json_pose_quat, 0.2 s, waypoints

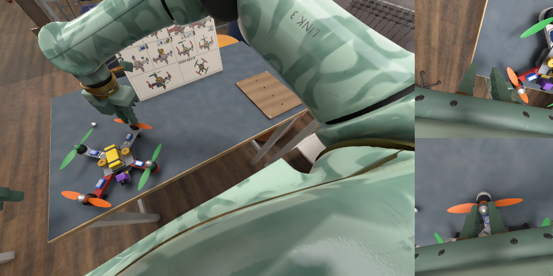R 502 56 83, 0 0 -100, -63 -78 0, 17. L 376 325 121, 1 0 -100, 6 -100 0, 26. Base. Head -29 60. Camera 149 -31 436, 44 -24 -87, -48 -88 0
{"right": {"position": [0.502, 0.056, 0.083], "rotation": [0.002, -0.943, 0.334, 0.000], "gripper": 0.017}, "left": {"position": [0.376, 0.325, 0.121], "rotation": [0.002, 1.000, 0.030, 0.003], "gripper": 0.026}, "base": [0.000, 0.000, 0.000], "head": [-0.498, 1.050]}

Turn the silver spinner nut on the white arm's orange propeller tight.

{"right": {"position": [0.503, 0.057, 0.084], "rotation": [0.002, -0.943, 0.333, 0.001], "gripper": 0.011}, "head": [-0.496, 1.049]}
